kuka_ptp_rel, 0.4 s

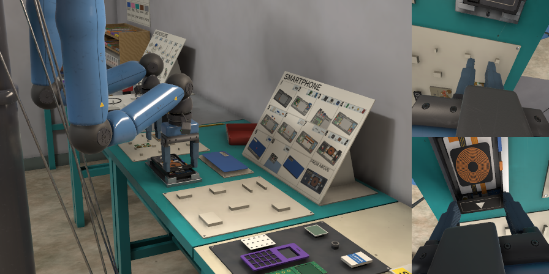R joints -28 -7 113 0 -107 -62, 350 -73 47, 0 -1 -100, 100 0 0, 72. L joints -12 -11 121 0 -110 -78, 349 159 68, 0 0 -100, -100 0 0, 20. Torso joints 702. Base. Camera -170 -1396 585, 39 87 -31, 91 -41 0

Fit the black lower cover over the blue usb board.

R: PTP_REL {A1 -0.05, A2 -0.08, A3 -0.64, A4 0.00, A5 0.71, A6 0.06}
R: GRIP(69.8)
